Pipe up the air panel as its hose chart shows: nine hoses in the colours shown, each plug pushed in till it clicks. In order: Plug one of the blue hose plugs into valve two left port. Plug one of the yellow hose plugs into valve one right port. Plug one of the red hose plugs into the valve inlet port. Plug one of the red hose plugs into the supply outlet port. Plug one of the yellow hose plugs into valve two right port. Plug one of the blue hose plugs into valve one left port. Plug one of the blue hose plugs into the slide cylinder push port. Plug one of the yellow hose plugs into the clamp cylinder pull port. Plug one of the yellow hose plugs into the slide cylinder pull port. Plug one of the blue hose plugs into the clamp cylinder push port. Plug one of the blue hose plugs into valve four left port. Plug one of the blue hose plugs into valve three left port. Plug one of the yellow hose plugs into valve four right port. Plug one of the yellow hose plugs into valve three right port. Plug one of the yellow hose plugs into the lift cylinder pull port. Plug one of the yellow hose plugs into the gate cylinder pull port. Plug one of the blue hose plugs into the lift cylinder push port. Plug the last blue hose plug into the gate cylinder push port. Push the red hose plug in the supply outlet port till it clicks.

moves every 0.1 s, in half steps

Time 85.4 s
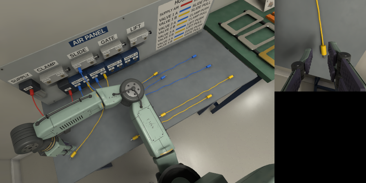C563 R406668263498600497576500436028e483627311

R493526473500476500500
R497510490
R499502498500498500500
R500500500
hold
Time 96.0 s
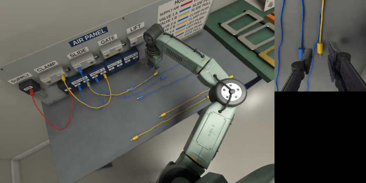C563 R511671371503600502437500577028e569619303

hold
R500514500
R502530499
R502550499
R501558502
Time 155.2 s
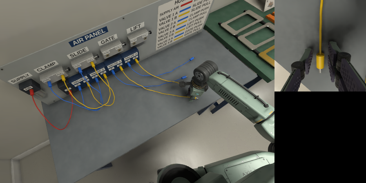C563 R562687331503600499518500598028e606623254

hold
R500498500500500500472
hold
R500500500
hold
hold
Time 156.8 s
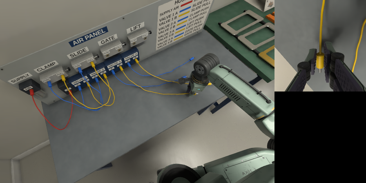C563 R559676334503600500500500600013e604620256

R456422539499432503500e475476552
R451420545499424503500
R448418548501420502500
R444420549500420500500
R444426549500422500500e456482566
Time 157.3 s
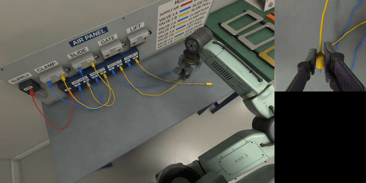C563 R545655346501600500436501576013e596616272

R441428552501422502500e450480566
R439432553503422501500e446484568
R438436555502422499500e438486570
R437440558502422499500e431486568
R433446559502420499500e423486567
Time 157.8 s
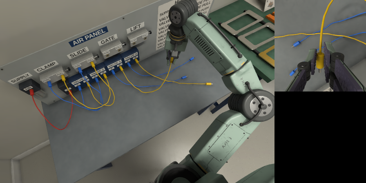C563 R529637360499600501401499515013e580612290

R428454563504420501500e418488564
R428466565504424501500e416490558
R429474567504428499500
R440492561504446499500
R453506557504466499500
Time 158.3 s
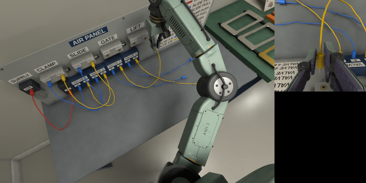C563 R511631376498600502410499457013e557610306

R468518550504484499500
R476522543
R485518532
R492510519503500501500
R497504509
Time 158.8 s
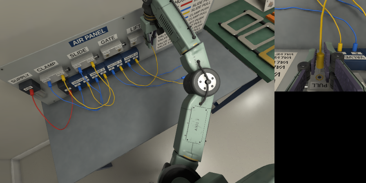C563 R506634385498600503412500452013e546612311

hold
hold
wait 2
R497500505
R495500510499498498500
R494500513
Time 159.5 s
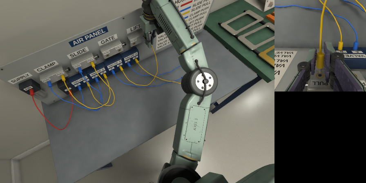C563 R506635386498600503413500452013e545612311

R493500511
R495500510
R495500512
R494500514
R491500518
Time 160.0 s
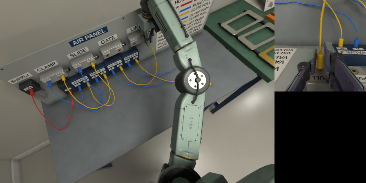C563 R504635389499600503413500451013e539612313

R490500520
R490500520
R491500518
hold
R499500504
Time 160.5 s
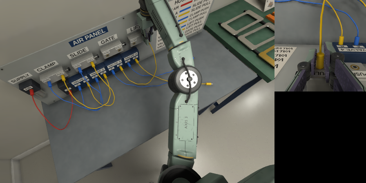C563 R503634391499600502413500451013e532612314

R501500497
R503500497
R501500497
hold
hold
R501500497498500501515
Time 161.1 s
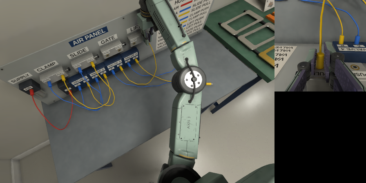C563 R503635391499600504413500452013e536612313

hold
hold
hold
hold
hold
R503494495
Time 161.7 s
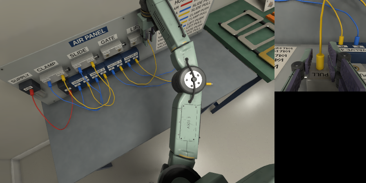C563 R504635391498600503413500452028e536612313

R507484489e512486490
R518472477500504500500e526480483
R532460462500510500500
R554466453500526500500
R581482451498548501500
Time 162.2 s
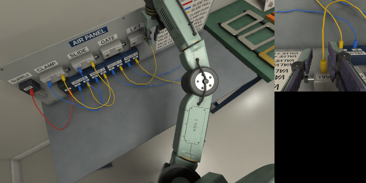C563 R510628383499600504409500459028e546608309

R602508453496566501500e606502456
R611526454496576501500e608508449
R615538453496580501500e606514443
R614546455498582501500e599520441
R612554456497584499500e589522438
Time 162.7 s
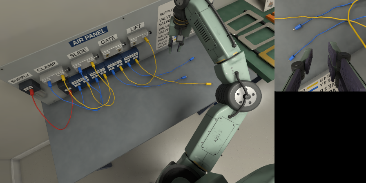C563 R539634371500600503403500525028e574610296

R606560458498582501500e581524437
R602564459498580501500e572524435
R602568459498580501500e565526435
R599570460497580499500e557526436
R599576460499582498500e553528437
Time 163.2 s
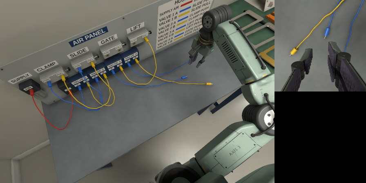C563 R566651361502600501445500584028e592617279

R593578462499580498500e546528441
R588578466501576497500e539530445
R572568471501564497500e530526455
R550548480500546500500e519518469
R528526489500526500500
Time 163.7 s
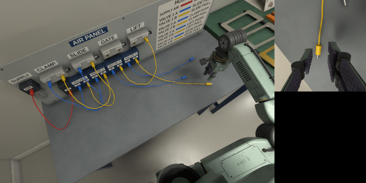C563 R586669353503600500503500600028e602624266

R511510496
R502502499500502500500
hold
hold
R500514500
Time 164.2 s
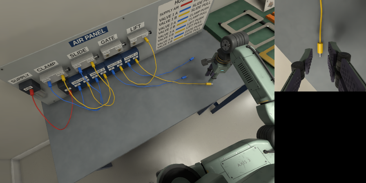C563 R587671352503600500508500600028e602624265

R500530500
R502550499
R502560499
R502558499e507524496
R502542499
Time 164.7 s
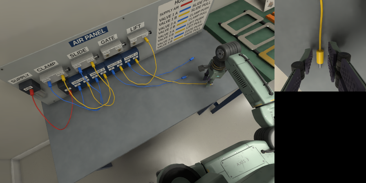C563 R588684352503600499508500600028e604630265

R500526500
R500516500500498500500
hold
R500502500
hold
R500500500502500499472
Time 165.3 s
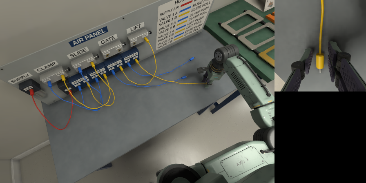C563 R588687352503600499507500600028e604632264

hold
hold
hold
hold
hold
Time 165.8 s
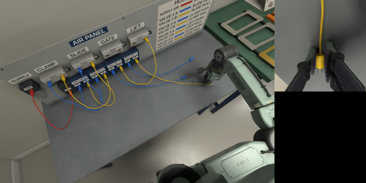C563 R588687352504600500507500600013e605632264

hold
hold
hold
hold
R500490500
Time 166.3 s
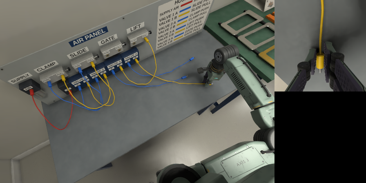C563 R588687352503600500507500600013e605632264

R496478499498498501500
R478458497498488501500
R457442491498474501500
R433430486499460503500e489466506
R415428483497448505500e487464511
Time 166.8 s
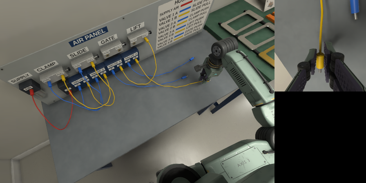C563 R577673350502600500485500599013e603627265

R402426481497442505500e484468516
R397428480497440505500e482474523
R393432480499438504500e479476528
R397436480499440504500e477478533
R395438481500442506500e474480538
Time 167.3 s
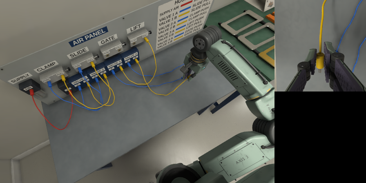C563 R550655345499600500435500576013e598619270

R391440480500440506500e468480544
R393444480500442506500e466482544
R388446479500440506500e459482551
R388448490502440506500e450484560
R390454504501442504500e441486565
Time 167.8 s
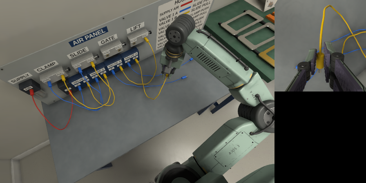C563 R521640340495600499405496532013e588614283

R390460523502442506500e427488574
R390464537504440505500e417490575
R391468547506440505500e408492573
R392474551506442506500e404494566
R391480554506444506500e399496559
